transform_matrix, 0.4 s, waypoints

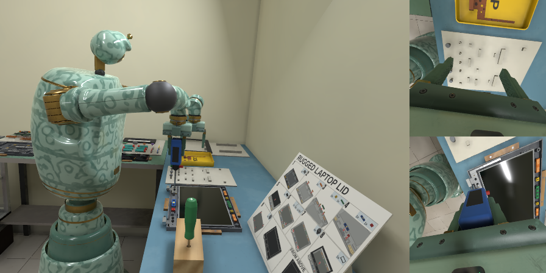R 399 8 178, 0 0 -100, 100 0 0, 42. L 438 298 144, 0 1 -100, 100 0 0, 97. Base. Camera 550 -1070 488, -4 98 -21, 100 5 7
right matrix: -0.002 1.000 0.002 0.399 1.000 0.002 0.001 0.008 0.001 0.002 -1.000 0.178; gripper: 0.042
left matrix: -0.004 1.000 -0.005 0.438 1.000 0.004 0.008 0.298 0.008 -0.005 -1.000 0.144; gripper: 0.097
base: 0.000 0.000 0.000

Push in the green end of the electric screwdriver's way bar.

right matrix: -0.010 1.000 -0.001 0.399 1.000 0.010 -0.004 0.008 -0.004 -0.001 -1.000 0.168; gripper: 0.032
left matrix: -0.004 1.000 -0.004 0.437 1.000 0.004 0.008 0.297 0.008 -0.004 -1.000 0.143
